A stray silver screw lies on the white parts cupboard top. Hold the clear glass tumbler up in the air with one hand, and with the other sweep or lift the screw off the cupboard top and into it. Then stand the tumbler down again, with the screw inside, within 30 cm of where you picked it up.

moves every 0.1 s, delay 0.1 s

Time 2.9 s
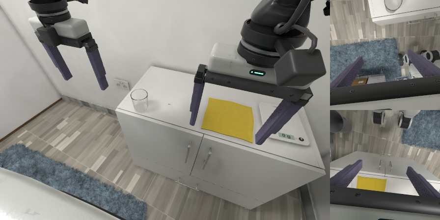C547 R536569299500600500406500535128e602516266 L442571346500600500594500465128e392499291

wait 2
L497499501
L492498503501500500500
L486498505502500499500
L481498505502499498500e489506490
L477498506503499499500e488506488
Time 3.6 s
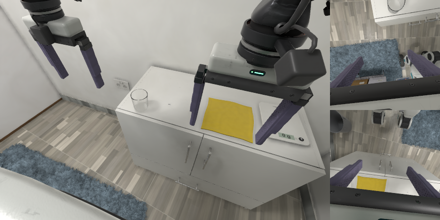C547 R536569299500600500406500535128e602516266 L437570348502600502594499465128e389501288

L474498506503500499500e486510488
L472499506503501498500e484515487
L470502506503501497500e484518487
L469506505503501497500e484522487
L471509504502503497500e485525489
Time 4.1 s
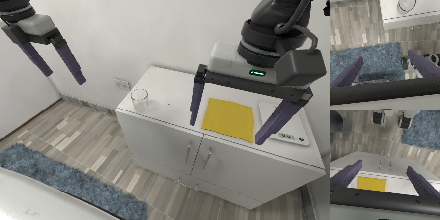C547 R536568299500600500406500535128e602516266 L421571351507599508593496464128e380510280

L474513504502504497500e486528490
L479517504502505497500e489530494
L485520504502507497500
L492523506501510496500
L500525507501512496500e499534507
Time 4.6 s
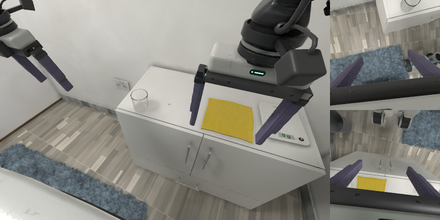C547 R536568299500600500406500535128e602516266 L412580354516598510587491452128e374528278

Re500501500 L507525508501513497500e503537511
L515523511502515498500e507535515
L523520514503517498500e512531520
L529518515503518499500e516527524
L533512516504519500500e519522526
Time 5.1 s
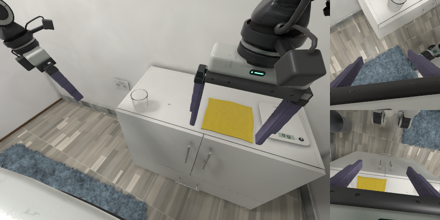C547 R536569299500600500406500535128e602516266 L421593360523597507568489428128e379546287

L536507517504520501500e521517526
L536503517505520502500e522511526
L536499517506519503500e523506526
L535495515506518504500e523502525
L534492515506517505500e523499523
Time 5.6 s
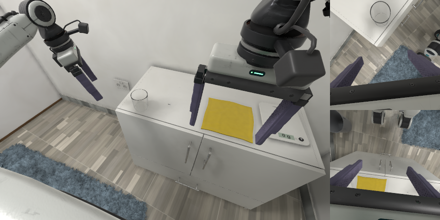C547 R536569299500600500406500535128e602516266 L440593369522597507537499407128e392552302

L530490514506516505500e522496521
L527489512505515505500e520493518
L523488510505512505500e518494515
L519489509505510504500e515494512
L515491507504508503500e511493509
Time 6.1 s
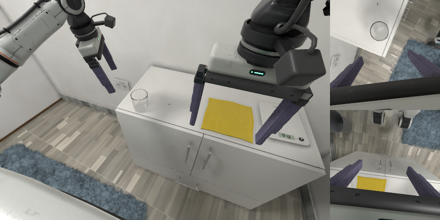C547 R536569299500600500406500535128e602516266 L454587375515598512512510401128e403549311

L510493505503506503500
L507495503502504502500
hold
hold
L500500500
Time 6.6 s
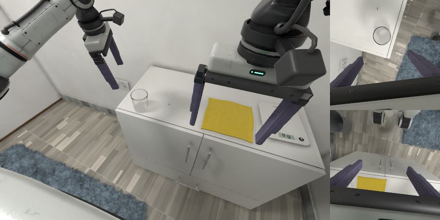C547 R536568299500600500406500535128e602516266 L458585377513598514505514401128e405547313

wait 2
R500502500 L500502500
R500508500e500507500 L500508500e499507500
R500516500e500515500 L500516500e500516500
R500522500e500521500 L500522500e499521499
R500525500e501523500 L500525500e499522499
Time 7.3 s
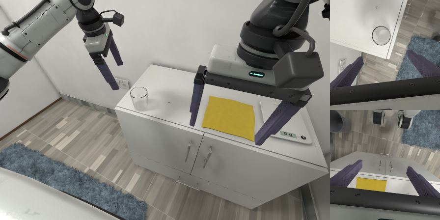C547 R536569299500600500406500535128e602516266 L458586377513598514505514401128e405547313

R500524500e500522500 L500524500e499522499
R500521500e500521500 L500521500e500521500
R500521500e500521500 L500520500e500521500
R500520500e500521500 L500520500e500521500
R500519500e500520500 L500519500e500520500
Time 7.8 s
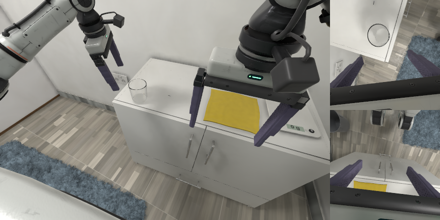C547 R536570299500600500406500535128e602516266 L458587377513598514505514401128e405548313

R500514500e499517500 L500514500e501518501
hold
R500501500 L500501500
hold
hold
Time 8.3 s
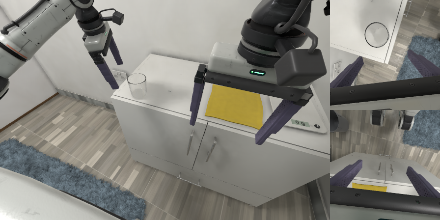C547 R536569299500600500406500535128e602516266 L458585377513598514505514401128e405547313

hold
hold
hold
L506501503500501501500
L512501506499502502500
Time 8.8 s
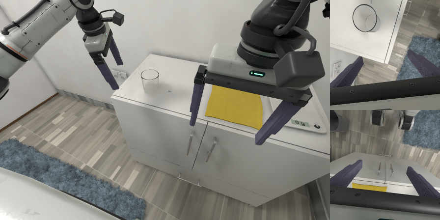C547 R536569299500600500406500535128e602516266 L459586377512598514504514401128e406547314

L521500511497503503500
L529500515496504504500
L536503517496505505500
L539505519496505506500
L537506519496505505500
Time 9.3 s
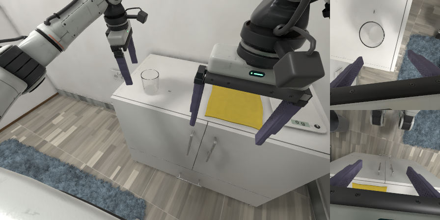C547 R536569299500600500406500535128e602516266 L475587385505600505496505400128e430543324

L532507517496505504500
L522507512498504504500
L515505508500502503500
L507502505
L502501503
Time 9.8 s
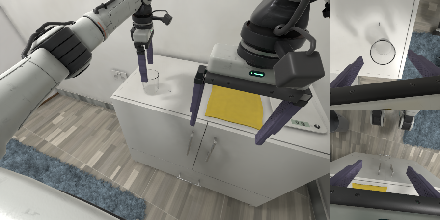C547 R536569299500600500406500535128e602516266 L486590391500600500490500401128e452536325

hold
L500500500500500500500
L500500500
hold
hold
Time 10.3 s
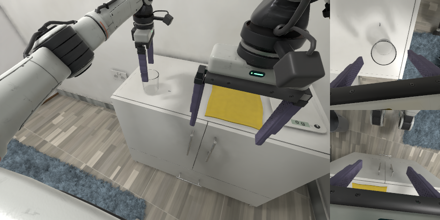C547 R536569299500600500406500535128e602516266 L486590391500600500490500401128e453536325

L501504500
L502509501
L502516501
L503520501
L502520501
L501517501
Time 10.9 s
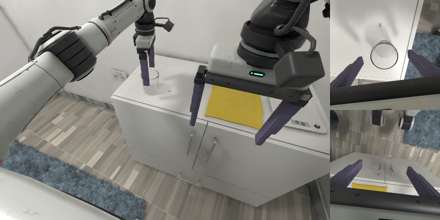C547 R536569299500600500406500535128e602516266 L487597392500600500490500401128e454540325

L500512501
L500508500
hold
L500501500
hold
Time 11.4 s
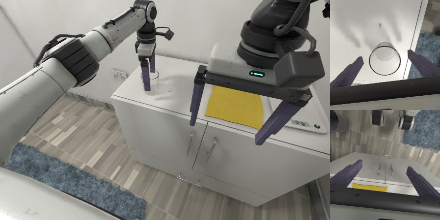C547 R536569299500600500406500535128e602516266 L487602392500600500490500401128e454542325

L500500500500500500460
L500500500500500500460
L500500500500500500460
L500500500500500500460
L500500500500500500460
L500500500500500500460
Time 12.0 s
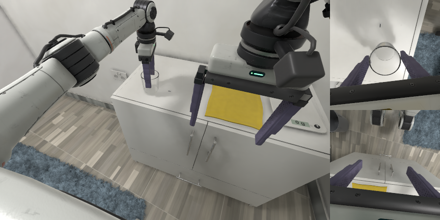C547 R536569299500600500406500535128e602516266 L487602392500600500490500401088e454542325

L500500500500500500460
L500500500500500500460
L500500500500500500490
L500500500500500500490
L500500500500500500490
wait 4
L500495500
L500489500
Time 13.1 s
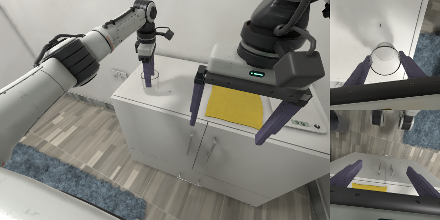C547 R536569299500600500406500535128e602516266 L487602392500600500490500401079e454542325

L501480500
L501473500
L500469500
L500470500
L500477500
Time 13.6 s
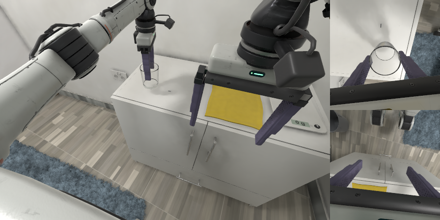C547 R536569299500600500406500535128e602516266 L487589392500600500490500401079e456534325

L501486499
L500493500
hold
hold
hold
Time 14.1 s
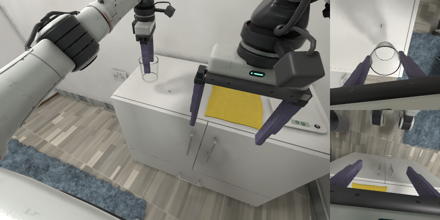C547 R536569299500600500406500535128e602516266 L487584392500600500490500401079e457532324

R500501502500502502500 L502499498
R500502505499506505500 L505499496500501500500
R501503509499510508500 L510499493500502500500
R502504512499514511500 L514500490500503500500
R502505516498518515500 L518500487500503500500
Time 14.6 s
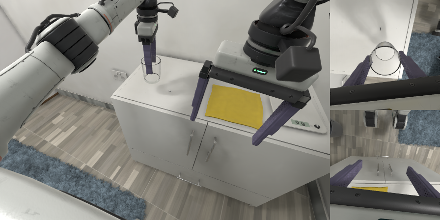C547 R536570303488599499413490549128e606520264 L491584389500600501487501401079e456534325

R502505519498520518500 L520499486499503500500
R503505520498521518500 L522499485499504500500
R503505521498522518500 L523499484500504499500e501504501
R502505521497522518500 L522499485500504499500e501502500
R503505522498522518500 L520499485500503500500
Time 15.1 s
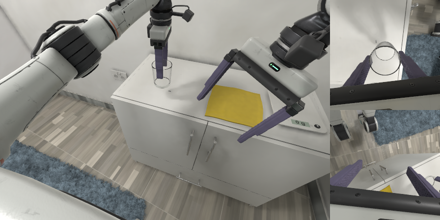C547 R538573314457590506447469579128e616531256 L503584381500600500480500402079e457536324

R503505522498522518500 L522499485500503500500
R503505522498521519500 L522499485499504500500
R503505522498521519500 L522499485499504500500
R504506522498522518500 L521499485500504500500
R503507522498522518500e510516482 L522499485500504500500
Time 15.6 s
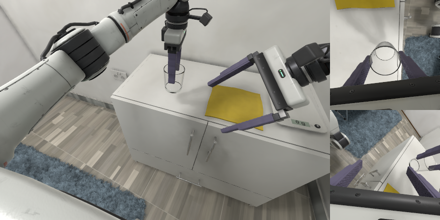C547 R540576326435571525495463593128e623543247 L515584373500600500473500404079e462538323

R503507522498522518500e508517483 L522499485500504500500
R504509522498522518500e506519484 L522499485500503500500
R504510521498522518500 L521499485500503500500
R503511520498521518500 L520500486500504500500
R502512519498522518500 L518500487500504499500
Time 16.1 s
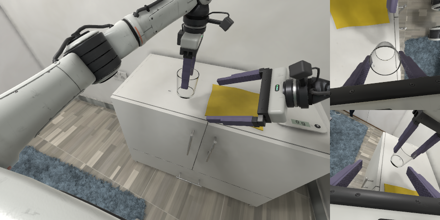C547 R541581338430549551544474586128e626552239 L527584365499600500467500406079e469538322

R501514518498522518500 L514499490
R501515516498521517500 L510499493500501500500
R501514514498518515500 L506499496500501500500
R498512510499515513500e492528495
R498510507499511509500e489536493 L501499500
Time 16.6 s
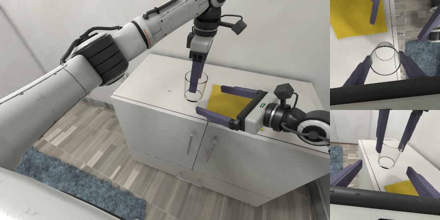C547 R541588346440532573576495564128e625561235 L531584361500600500464500407079e472538321

R501508505499507506500
hold
hold
hold
hold
R497501504
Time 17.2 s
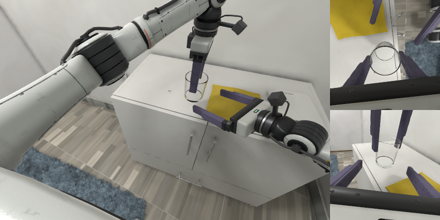C547 R542590348443529577580500560128e623568234 L532584361500600500464500407079e472538321

R493502510
R488503517
R484504523
R481503526
R481502526
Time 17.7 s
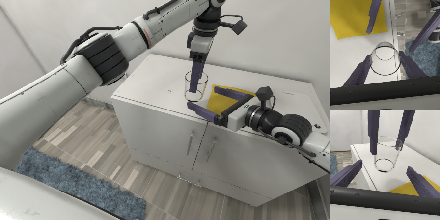C547 R535592356443530577580500560128e615571244 L532584361500600500464500407079e472538321

R484501523
R487500519
R491500513
R495500507
R498500503
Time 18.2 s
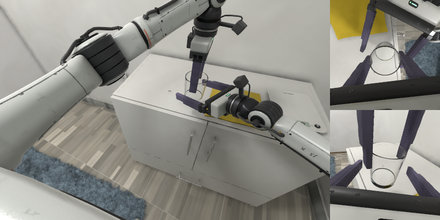C547 R528593366443530577580500560128e608571252 L532584361500600500464500407079e472538321

hold
hold
R500500500500501500460
R500500500500501500460
R500499500500500500460
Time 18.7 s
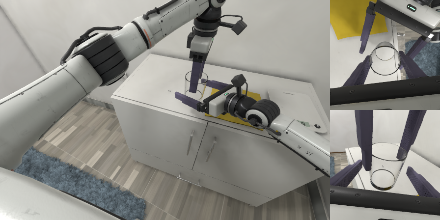C547 R528593367444530577581500559128e608572253 L532584361500600500464500407079e472538321

hold
R500500500501500500460
R500500500500500500460
R501500500500500500460
R501500500500500500490
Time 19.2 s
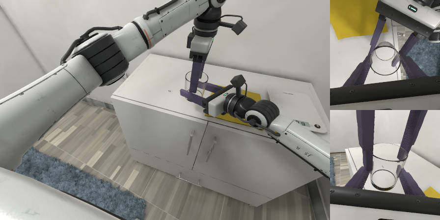C547 R528592367443529577581500559074e608572252 L532584362500600500464500407079e472538321

R501500500500500500490 L499499499
R500500500500500500490
Re502496501
hold
hold
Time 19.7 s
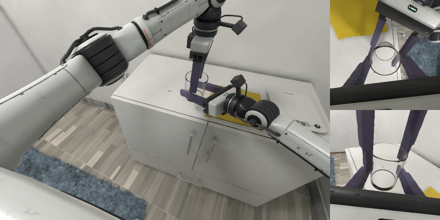C547 R528592367444529577581500559074e608571253 L532584361501600500464501407079e472538321

hold
hold
L499500499500500501525
hold
hold
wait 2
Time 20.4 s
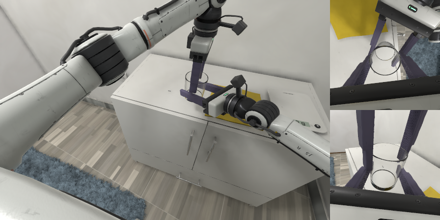C547 R528593367444529577581500559074e608571253 L531584361500600501465501407092e472538321

hold
L500496500
L500489501
L497480503500499499500
L491471507500496498500
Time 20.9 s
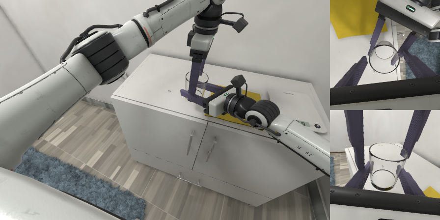C547 R528592367444529577581500559074e608571253 L531581362500600500465500406104e472535321

L483471515499492496500
L476478522499489494500
L469490528499487494460
L467502531500486494460
L471515531500486493460e473508507
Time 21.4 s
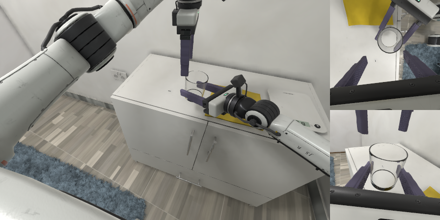C547 R528592367443529577581500559074e608571253 L519570373509600500483501402104e463531323

L478526529499486493500
L487536524499486493500
L496544520500487494460
L501546516501489495468
L503544513500492496500
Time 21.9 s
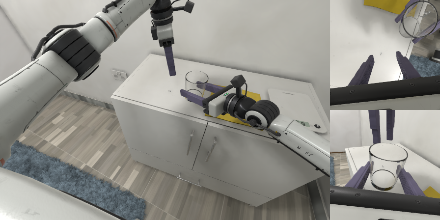C547 R528593367444529577581500559074e608571253 L511588386521598502508500400062e455542324

L503536510500496498500
L503525507501498499500
L501514504
L500506501
hold
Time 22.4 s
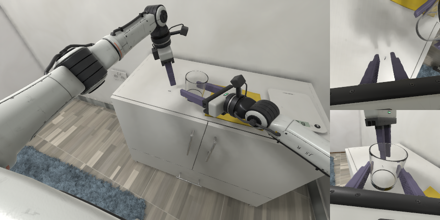C547 R528593367443529577581500559074e608571253 L512603390524597504514500401032e457547324

hold
L500499500
L500502500
L501505500
L501511500
L500517500
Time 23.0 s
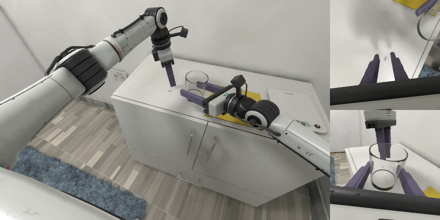C547 R528593367444529577581500559074e608571253 L512605390524597504514500401032e458548323

L500521501
L500521501
L500517500
L499511500
L500507500
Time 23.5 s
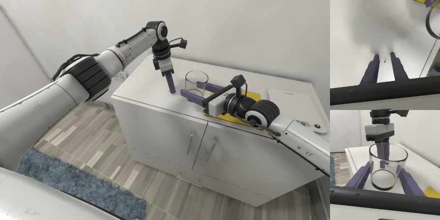C547 R528593367444529577581500559074e608571253 L512615390524597504514500401032e459552322

L501504500
hold
hold
L501502500
L501501500500500500468
hold
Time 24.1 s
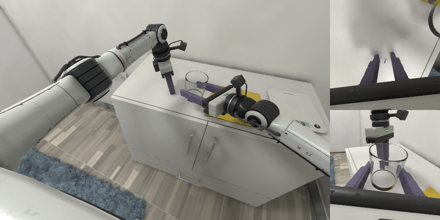C547 R528593367444529577581500559074e608571253 L512616390524597504514500401032e459552322

hold
hold
hold
hold
hold
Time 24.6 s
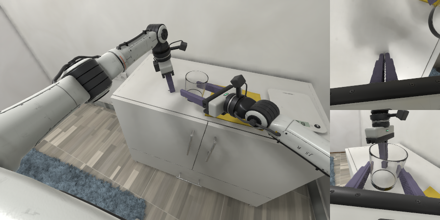C547 R528592367443529577581500559074e608571253 L513616390524597504514501401004e459552322

hold
L499498499
L499494499
L499484497
L499473495
L498463492500501500500e486488505
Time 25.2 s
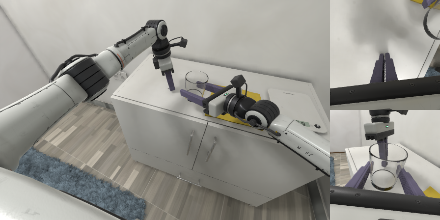C547 R528592367443529577581500559074e608571253 L512609389524597504514501401004e456551323

L497456488499502501500
L496452486499505502500
L497451486500508503500
L499452484500510505500
L503453482500512507500
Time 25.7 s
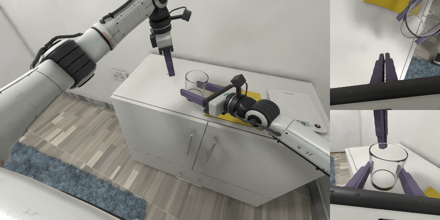C547 R528592367443529577581500559074e608571253 L511583382520598502503502400004e453540325

L510458479500514507500
L516464476500514507500
L525475473501513507500
L532486472501513507500
L533499474500513506500
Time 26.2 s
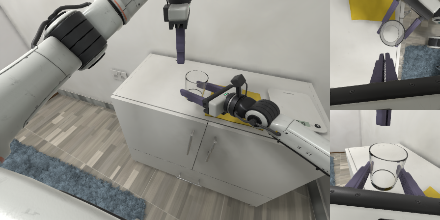C547 R528592367444529577581500559074e608571253 L522567369507600500478502403004e466529322

L530507478500511505500
L521510485501508504500
L513509491501505502500
L506506496500503501500
hold
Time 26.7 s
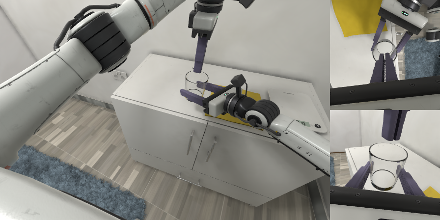C547 R528592367443529577581500559074e608571253 L532571361500600500464500407004e475530319

hold
hold
hold
hold
L500505500
L500512500
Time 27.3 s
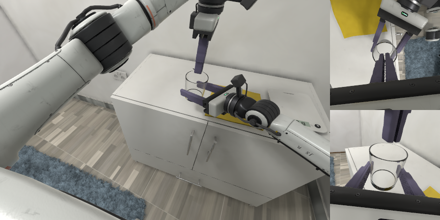C547 R528592367444529577581500559074e608571253 L532571361500600500464500407004e475530319

L500521500e493512503
L500528500e493515504
L500532500e492518503
L500533500
L500529500
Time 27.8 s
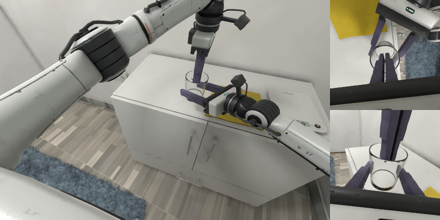C547 R528592367444529577581500559074e608571253 L532585361500600500464500407004e472539321

L500523499
L500514500
L499508500500500500513
L500503500
hold
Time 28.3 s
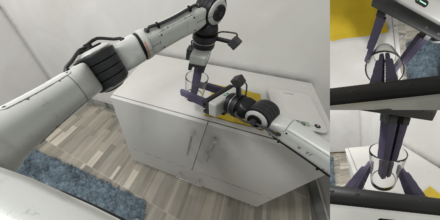C547 R528592367443529577581500559074e608571253 L532594361500600500464500407004e471543321

hold
hold
hold
L500494500
L500486500
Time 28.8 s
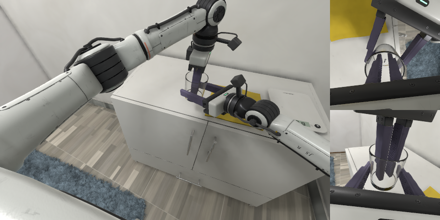C547 R528592367443529577581500559074e608571253 L532593361500600500464500407017e471542321

L500475500
R500500500 L499466500
R500504501 L499460499
R498510502 L498458499
R496519504 L491461501
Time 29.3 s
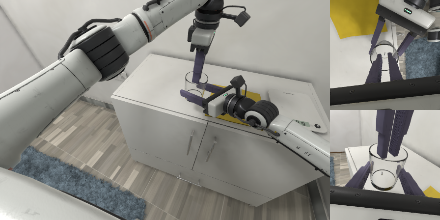C547 R527595367443529577581500559074e607572253 L531575361500600500464500407017e473532320

R495526507 L483466503e489478501
R495528507 L472474506e476481506
R496525506 L465481507500500500540e467485508
R497518503 L464487507500500500540e465488507
R500512502 L468492506500500500540e470489505
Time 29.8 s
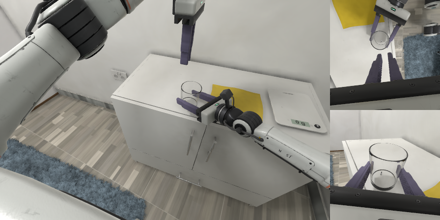C547 R525608370443529577581500559074e603574256 L516562364500600501464501407018e460523323

R500507500 L478495503499500500540e479491502
R500503500 L487497502499500500540e488494500
L495498501500500500540
R501503500 L498500500500500500540
L500501500500500500533
